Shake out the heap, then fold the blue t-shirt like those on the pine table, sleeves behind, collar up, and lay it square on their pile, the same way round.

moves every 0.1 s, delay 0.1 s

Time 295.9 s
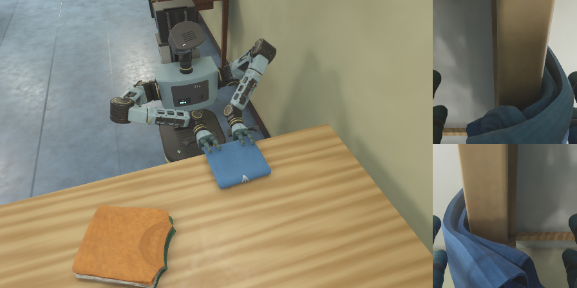C554 R498698379539500408500600500112t519436631i519564631m481564631r481436631e402677425 L529697387519500402500400500112t518564631i519436631m481436631r481564631e552654494

R500496501t500504500i500496500m500495500r500504500 L500496501t500496500i500505500m500505500r500495500e507505501
R500495501i500498499r500502499 L500496501m500503499r500497499e509506500
R499495502t500500498i500502498m500501498r500499498 L500496501t500499498i500500498m500500498r500500498e509506500
R498495504t500502499i500499499m500499499r500501499 L499495501t500497499i500502499m500503499r500497499e509506500
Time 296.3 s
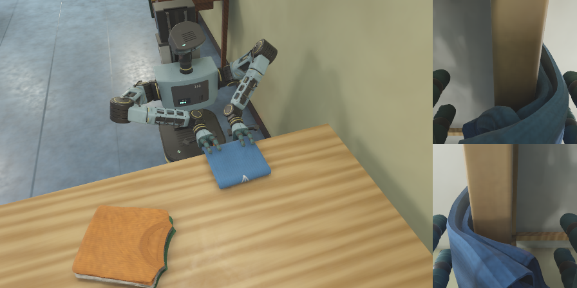C554 R497697379539500408500600500101t519441632i519558633m481557632r481442632e402677426 L529696387520500402500400500100t518559632i519443632m481443632r481557632e554655495

R498496506501500500500t500504499i500497499m500497499r500503499 L499495501t500496500i500503500e509507500
R498496506t500504500m500496500r500504500 Lt500496501i500505501m500507501r500494501e509507500
R498496506501500501500t500505500i500496500m500496500r500504500 L499496503t500486502i500521502m500521502r500479502
R498496506t500505500i500496500m500495500r500504500 L499496504t500496500i500504500m500504500r500496500e509505502
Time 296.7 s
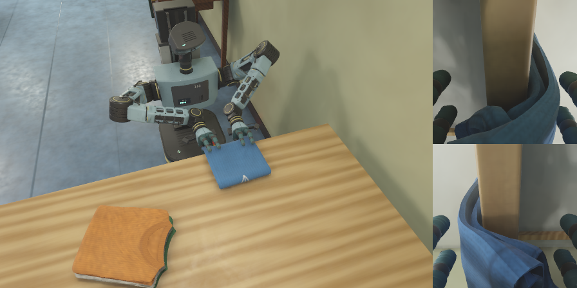C554 R497695381539501408500600501096t519444631i519556631m481555631r481444631e402676426 L529695387520500402500400500095t518555631i519445632m481446631r481554631e557657495

R498496506501500500500i500495500r500504500 L498496506t500498499i500501499e510506503
R498496505501500500500t500505500m500496500r500504500 L498496506501500500500t500499499i500501499m500503499r500497499e510506503
R499497505i500496500m500496500r500504500 L498496506t500491500i500514499m500516499r500484499e509506503
R498496505t500504501i500495501m500494501r500505501 L498496506t500498500i500503500m500504500r500496500e509505503
